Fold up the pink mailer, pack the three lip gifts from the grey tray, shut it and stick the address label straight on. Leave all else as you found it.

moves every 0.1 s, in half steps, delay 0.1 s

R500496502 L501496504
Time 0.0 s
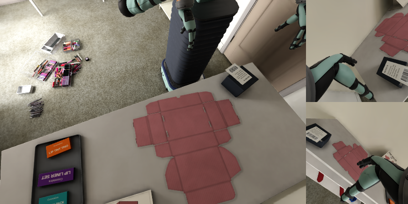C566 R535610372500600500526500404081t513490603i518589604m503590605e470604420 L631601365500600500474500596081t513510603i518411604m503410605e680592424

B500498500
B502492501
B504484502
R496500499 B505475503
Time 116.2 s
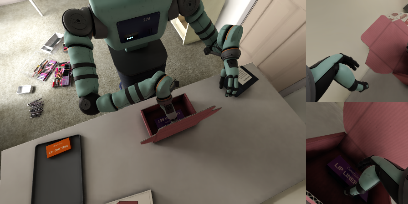C566 R519656300500600500538500408064t513501605i518577605m503578605e438625304 L569619316501584446499554584048t513491604i518430606m503430605e590649405

R462434488
R441448477
R418468468
R405482465
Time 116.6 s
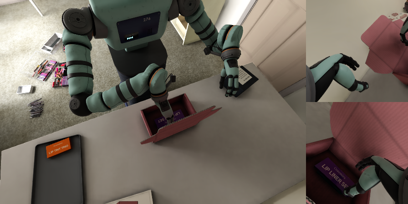C566 R510644296501600500538500408064t513501605i518577605m503578605e427619301 L569619316500584446499554584048t513491604i518430606m503430605e590649405

R399488462
R397494465e396504521
R396498469e398506530
R396502475e396500537
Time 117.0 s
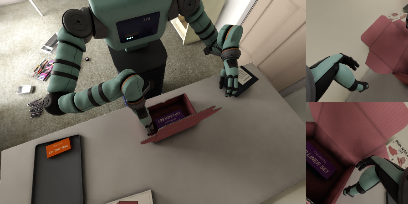C566 R488642287501600500539500408064t513501605i518577605m503578605e403619305 L569619316501584446499554584048t513491604i518430606m503430605e590649405

R394506480e396496545
R393510480e400492555
R394512480
R394514478
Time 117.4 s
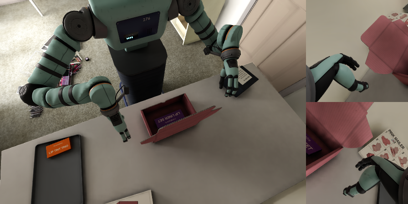C566 R464645282501600500539500408064t513501605i518577605m503578605e380617316 L569619316501584446499554584048t513491604i518430606m503430605e590649405

R396514475
R396512475
R396512475e443466565
R397514475e451470563
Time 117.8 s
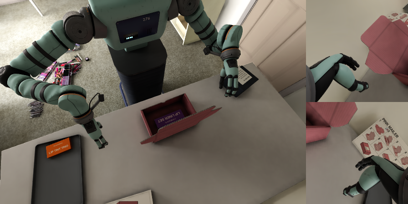C566 R441648276501600500539500408064t513501605i518577605m503578605e363609332 L569619316501584446499554584048t513491604i518430606m503430605e590649405

R396514475e460472559
R396514475e469480552
R396514475499500502500e476494547
R396514475e483506539
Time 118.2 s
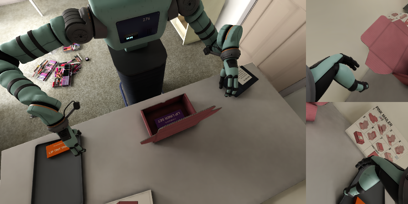C566 R419651269501600500539500408064t513501605i518577605m503578605e355604344 L569619316501584446499554584048t513491604i518430606m503430605e590649405

R400514476500500502500e488512529
R411512478e493518522
R426508485
R449506492
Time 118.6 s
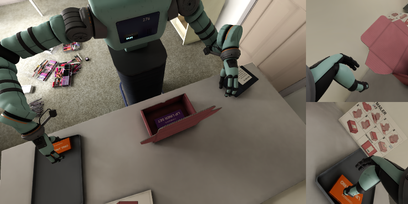C566 R398655264501600500539500408064t513501605i518577605m503578605e353607350 L569619316501584446499554584048t513491604i518430606m503430605e590649405

R477502497
hold
hold
hold
